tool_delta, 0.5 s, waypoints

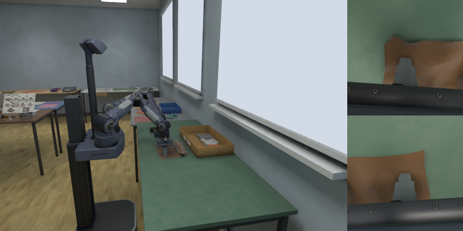R -64 672 1448, 0 100 0, -98 0 -20, 0. L -105 672 1639, 0 100 0, 98 0 20, 0. Base. Camera 688, 0 25 97, 100 0 0

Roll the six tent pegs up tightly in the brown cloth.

R500500504 L500500503 B500500500
